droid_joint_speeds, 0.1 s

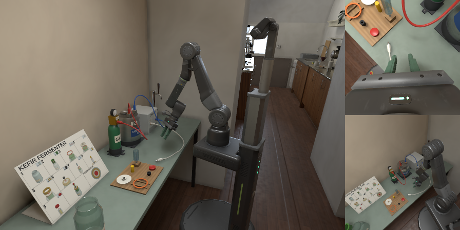R joints -11 36 117 76 25 -125, 391 142 921, 25 46 -85, 91 -41 4, 32. Torso joints 525. Base. Camera -429 1208 1593, 54 -76 -36, -82 -58 1

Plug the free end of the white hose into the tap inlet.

[-0.64, 0.37, -0.08, 0.20, -0.03, -0.40, 0.71, 0.000, 0.000, 0.000, 0.00]
